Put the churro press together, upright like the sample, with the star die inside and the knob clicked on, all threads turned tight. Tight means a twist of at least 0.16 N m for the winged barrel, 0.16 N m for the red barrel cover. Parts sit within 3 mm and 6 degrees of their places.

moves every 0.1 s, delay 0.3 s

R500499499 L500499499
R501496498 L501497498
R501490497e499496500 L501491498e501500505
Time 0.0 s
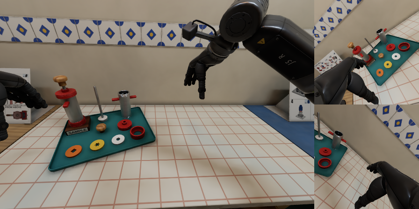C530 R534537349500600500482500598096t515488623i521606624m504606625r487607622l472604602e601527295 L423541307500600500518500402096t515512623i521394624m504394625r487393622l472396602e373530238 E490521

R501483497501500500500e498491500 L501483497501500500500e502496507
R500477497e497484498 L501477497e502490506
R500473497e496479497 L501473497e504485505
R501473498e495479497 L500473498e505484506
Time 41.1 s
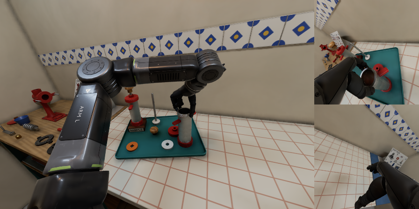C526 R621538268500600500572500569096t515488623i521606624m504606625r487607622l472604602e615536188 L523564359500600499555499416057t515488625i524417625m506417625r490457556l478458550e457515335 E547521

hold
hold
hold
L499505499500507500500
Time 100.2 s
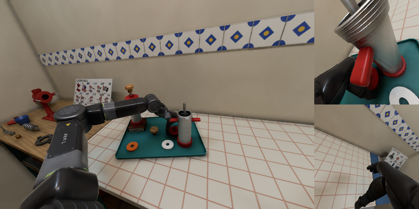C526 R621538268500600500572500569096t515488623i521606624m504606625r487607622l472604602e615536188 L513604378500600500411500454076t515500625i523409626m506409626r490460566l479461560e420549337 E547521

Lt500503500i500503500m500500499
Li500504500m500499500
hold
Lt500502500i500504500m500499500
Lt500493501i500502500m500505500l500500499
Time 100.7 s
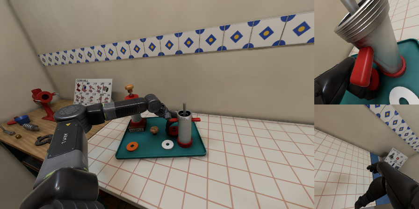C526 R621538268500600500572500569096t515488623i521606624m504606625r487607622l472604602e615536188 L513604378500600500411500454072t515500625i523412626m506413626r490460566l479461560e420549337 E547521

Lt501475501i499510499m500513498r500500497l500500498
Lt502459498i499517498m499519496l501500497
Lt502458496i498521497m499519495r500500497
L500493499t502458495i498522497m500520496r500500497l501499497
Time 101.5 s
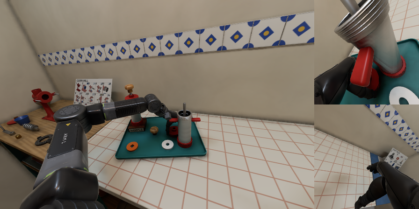C526 R621538268500600500572500569096t515488623i521606624m504606625r487607622l472604602e615536188 L513604378500600500411500454068t515499625i523416625m506416625r490460563l479461556e420549337 E547521

L500446498500482500500r500499497l500499498
L501443499500482500500
L501443499500481500500e511476500
L500443499500481500500r500499498l500499499e516471500
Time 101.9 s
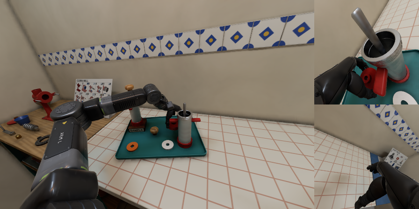C526 R621538268500600500572500570096t515488623i521606624m504606625r487607622l472604602e615536188 L513592378500600500416500445068t515499625i524416625m506416625r490460560l479461554e420545336 E547521

L500443498500481501500e516469498
L503444493500480501500
L506446485500480500500t501459494r500498499l500499499
L511459475500481500500
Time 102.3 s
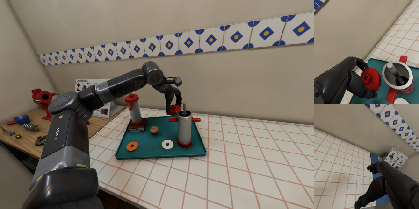C526 R621538268500600500572500569096t515488623i521606624m504606625r487607622l472604602e615536188 L513566378500600500436500423068t515499625i524416625m506416625r490459557l479459552e424536336 E547521

L517477464501481501500e523471494
L517494462501481501500e523474494
L514502469500480500500e521480495
L509504479499481500500e520485496
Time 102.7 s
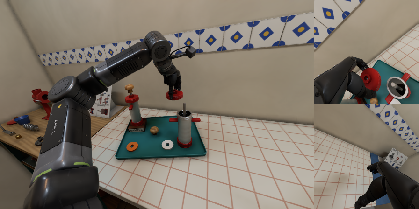C526 R621538268500600500572500569096t515488623i521606624m504606625r487607622l472604602e615536188 L515547375500600500457500409067t515499625i524416625m506416625r490458556l478458551e432524335 E547521

L505504487499481500500e519488497
L502502493500482500500e517489497
L501501496500482500500
L500500497500485500500
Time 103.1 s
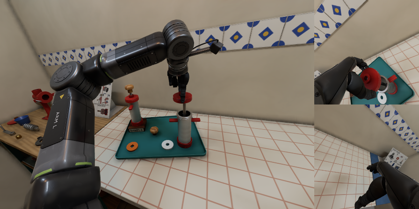C526 R621538268500600500572500569096t515488623i521606624m504606625r487607622l472604602e615536188 L521545361500600500484500401067t514499625i524416625m506416625r490457556l478458551e441515333 E547521

L500499498500490501500
hold
L499499499500499500500
hold
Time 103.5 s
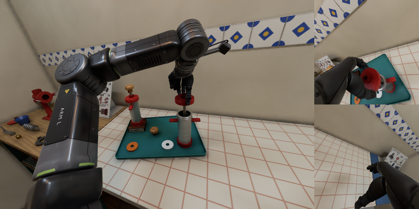C526 R621538268500600500572500569096t515488623i521606624m504606625r487607622l472604602e615536188 L522546359500600500510500401067t514499625i524416625m506416625r490457556l478458551e447511332 E547521

hold
L499499499500500500500
hold
hold
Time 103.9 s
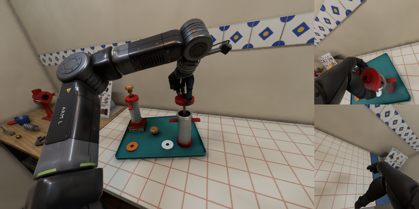C526 R621538268500600500572500569096t515488623i521606624m504606625r487607622l472604602e615536188 L522546358499600500516500401067t514499625i524416625m506416625r490457556l478458551e448511332 E547521

hold
L499499500
Lt503459495
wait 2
L499500499
L499502501
L500504502
L500504502500500499500
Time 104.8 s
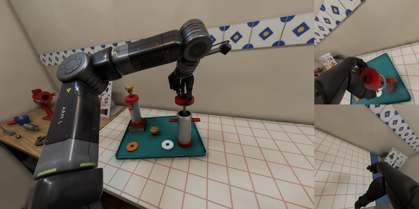C526 R621538268500600500572500569096t515488623i521606624m504606625r487607622l472604602e615536188 L522547359499600500516500401067t515499625i524416625m506416625r490457556l478458551e448511332 E547521

L499504500
L499505499
L499505499
L499505499
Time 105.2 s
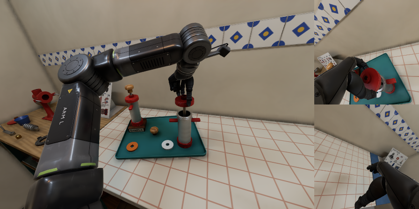C526 R621538268500600500572500569096t515488623i521606624m504606625r487607622l472604602e615536188 L522549360500600500516500401067t515499625i524416625m506416625r490457556l478458551e448512332 E547521

L500505499
L500505499
L499504499
L499504499
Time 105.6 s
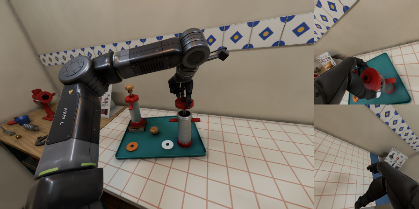C526 R621538268500600500572500569096t515488623i521606624m504606625r487607622l472604602e615536188 L522551360500600500516500401067t515499625i524416625m506416625r490457556l478458551e447513333 E547521

L499505499
L499505500499500500500
L499504501497500500500
L499504501496500499500
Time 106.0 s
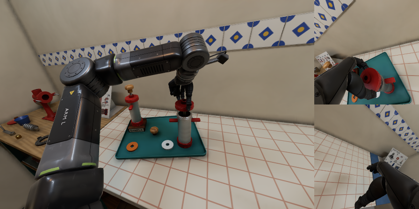C526 R621538268500600500572500569096t515488623i521606624m504606625r487607622l472604602e615536188 L522554360500600500516500401067t515499625i524416625m506416625r490457556l478458551e447514334 E547521

L499505501496500499500
L499505501496500499500
L499504501496500499500
L499504501496500499500
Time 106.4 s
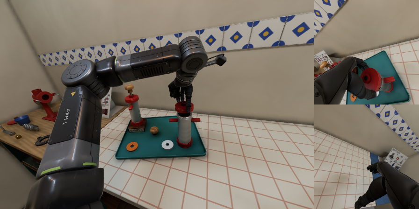C526 R621538268500600500572500569096t515488623i521606624m504606625r487607622l472604602e615536188 L522556360501600496516496401067t515499625i524416625m506416625r490457556l478458551e447515335 E547521

L499504501496500499500
L499505501e500500500
L499505500499500500500
L500504498
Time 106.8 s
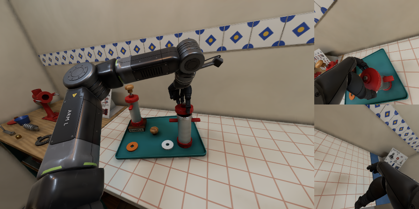C526 R621538268500600500572500569096t515488623i521606624m504606625r487607622l472604602e615536188 L522558361502599490516490402067t515499625i524416625m506416625r490457556l478458551e446517336 E547521

L500502496
L500501495
L500500495503500501500
L500500495506500501500
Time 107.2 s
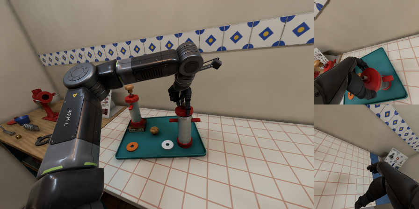C526 R621538268500600500572500569096t515488623i521606624m504606625r487607622l472604602e615536188 L522561361502599488516488402067t515499625i524416625m506416625r490457556l478458551e446517336 E547521

L500501496508500501500
L500500496508500501500
L500500498505500501500
L500501499
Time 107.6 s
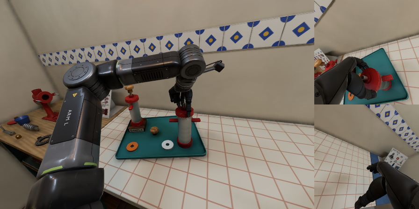C526 R621538268500600500572500569096t515488623i521606624m504606625r487607622l472604602e615536188 L522561359501600494516494402067t515499625i524416625m506416625r490457556l478458551e446517335 E547521

L499503500
L499504499
L499503499
L499499499
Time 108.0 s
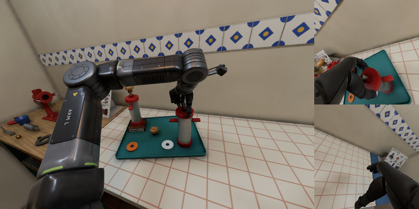C526 R621538268500600500572500569096t515488623i521606624m504606625r487607622l472604602e615536188 L522562359500600500517500401067t515499625i524416625m506416625r490457556l478458551e447516335 E547521

hold
L500499499
hold
hold
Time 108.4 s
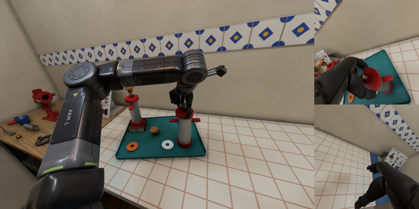C526 R621538268500600500572500569096t515488623i521606624m504606625r487607622l472604602e615536188 L522562360500600500516500401067t515499625i524416625m506416625r490457556l478458551e447517336 E547521

hold
L500500499500501500500
L500503499500507500500
L500507499500516500500
L500508499500532500500
L500507499499547500500e462526503
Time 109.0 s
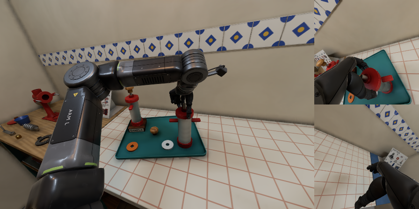C526 R621538268500600500572500569096t515488623i521606624m504606625r487607622l472604602e615536188 L522562359500600500516500401067t515499625i524416625m506416625r490457556l478458551e447517335 E547521

L500507498499555501500e460531502
L500507498499557501500e464532501
L500507498499555500500e473530501
L499507498499553500500e483523501
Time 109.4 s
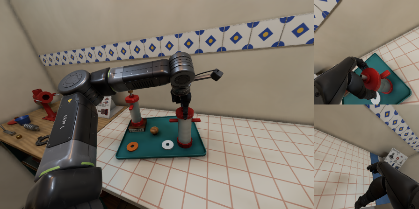C526 R621538268500600500572500569096t515488623i521606624m504606625r487607622l472604602e615536189 L523563360500600500475500403067t515499625i523416625m506416625r490457556l478458551e437523337 E547521

L499507498500552500500
L499507498500552501500
L498507498499553501500
L498507498499555501500
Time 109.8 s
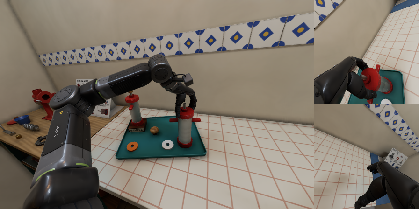C526 R621538268500600500572500569096t515488623i521606624m504606625r487607622l472604602e615536188 L524563359500600500414500449067t515499625i523417625m506416625r490457556l478458551e427533337 E547521

L497507499499557501500
L497507499500557501500
L497507499500557501500
L497507500500558501500
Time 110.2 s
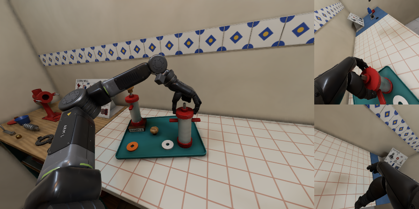C526 R621538268500600500572500569096t515488623i521606624m504606625r487607622l472604602e615536189 L524563358500600500402500521067t515499625i523417625m506416625r490457556l478458551e432537340 E547521

L497507500500549501500e547497505
L498507500500536502500e534498501
L498506501500526502500t500459495m500519496e525497499
L498507501500523501500e520492497
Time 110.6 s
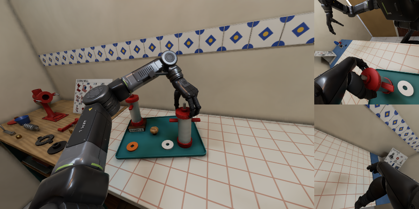C526 R621538268500600500572500569096t515488623i521606624m504606625r487607622l472604602e615536189 L523563358501600500439500579067t515499625i523417625m506416625r490457556l478458551e450537344 E547521

L498507500500523501500e518475491
L498506501501518501500e515473490
Lt502457495i499519498e508485494
hold
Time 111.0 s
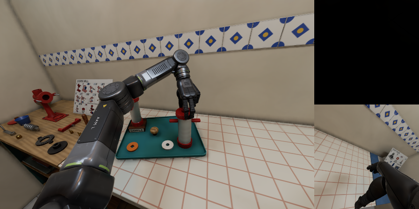C526 R621539268500600500572500569096t515488623i521606624m504606625r487607622l472604602e615536188 L523564358501600499488501599067t516499625i524417625m506416625r490457556l478458551e462535344 E547521

hold
hold
L499503501t501468498i498515498m499515497
L499500501t500489501i499505500m500505500e502494498
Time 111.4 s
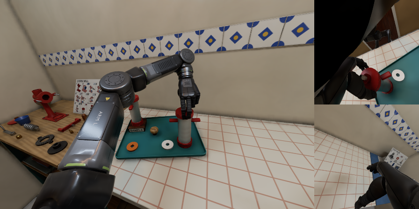C526 R621538268500600500572500569096t515488623i521606624m504606625r487607622l472604602e615536189 L522563358500600500504500600067t515499625i524417625m507416625r490457556l478458551e465527341 E547521

L498500501t500501500i500499500m500499500e500493497
Lt500501500i500499500
L499500500t500501500i500498500m500499500
L499499500501499500500t500502500i500498500m500498500
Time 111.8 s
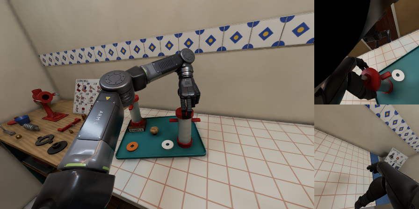C526 R621538268500600500572500569096t515488623i521606624m504606625r487607622l472604602e615536188 L522563358500600499504501600069t515500625i524416625m506415625r490457556l478458551e466526341 E547521

L500498502500493500500t500505500i500493500m500493500r500501501l500501501
L500498503500483500500t500507500i500487500m500487500r500501502
L499498503500468500500t500504500i500490500m500488500r500502506l501502505e472507503
L499499501500454500500t501500500m500494500r500501504l501501503e457512505
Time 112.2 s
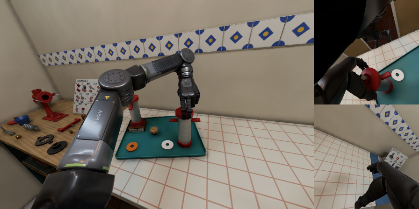C526 R621538268500600500572500569096t515488623i521606624m504606625r487607622l472604602e615536188 L522563358500600500503500600075t515503625i524413625m507413625r490457556l478458551e465525340 E547521

L498499499500448500500t500497500m500499500r500503504l501501506
L499498498500446499500t500497500i499500500m500502500r500501505e446514498
L500498498501446499500l500501504
L500498499501446499500l500500502
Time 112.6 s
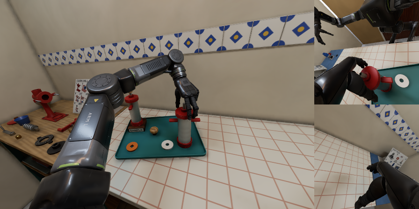C526 R621538268500600500572500569096t515488623i521606624m504606625r487607622l472604602e615536188 L522563359499600500454500589090t515507625i524402625m507401625r490459561l479460555e455527341 E547521

L500498499500446499500l500500501e461503488
L500499498500446499500r500500501
L500499498500449499500
L500499498501452499500
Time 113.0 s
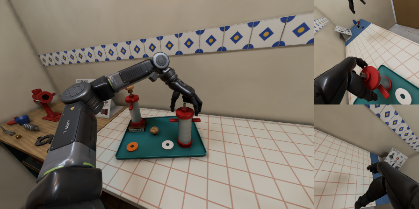C526 R621538268500600500572500569096t515488623i521606624m504606625r487607622l472604602e615536188 L522563359499600500405499531087t515504624i523402625m507402625r490460565l479461559e435532339 E547521

L500498499500452500500e499499499
L501498499500452500500e509499504
L501499499500450500500
L501499498501448500500e527482504
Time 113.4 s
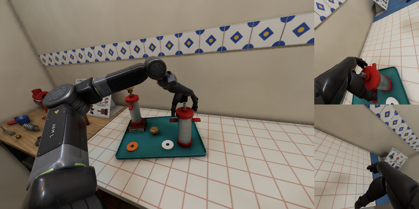C526 R621538268500600500572500569096t515488623i521606624m504606625r487607622l472604602e615536188 L522563359500600500408500460087t515504624i523402625m507402625r490460566l479461559e425531335 E547521

L500499498501445500500
L500499499500445501500
L500498499500445501500e548470497
L500499499500445501500e549469492
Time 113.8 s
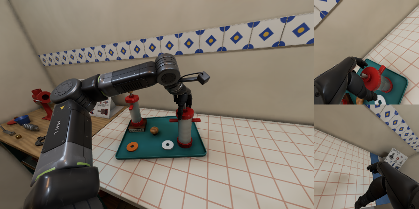C526 R621538268500600500572500569096t515488623i521606624m504606625r487607622l472604602e615536188 L523563359501600500457500410087t515504624i523402625m507402625r490460566l479461559e431528336 E547521

L499499499500445501500
L499499498499445501500e549485493
L499500498499446501500e547486490
L499499499500446501500e544486487
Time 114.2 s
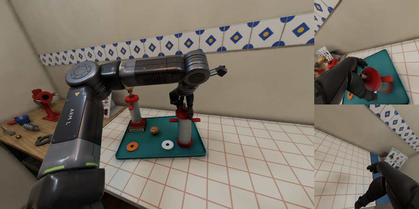C526 R621538268500600500572500569096t515488623i521606624m504606625r487607622l472604602e615536188 L523563359501600500532500405087t515504624i523402625m507402625r490460566l479461559e448516335 E547521

L499498499500458500500e533488488
L500498499500478500500
hold
hold
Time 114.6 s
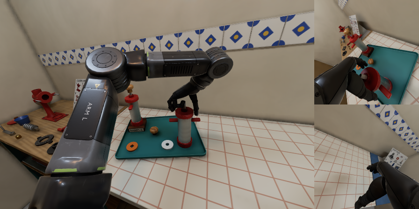C526 R621538268500600500572500569096t515488623i521606624m504606625r487607622l472604602e615536188 L522563359500600500589500454087t515504624i523402625m507402625r490460566l479461559e467510331 E547521

hold
Lt500498500i500503500m500503500
Lt500495500i500505500m500506500
Li500505500
Lt500496500i500505500m500506500
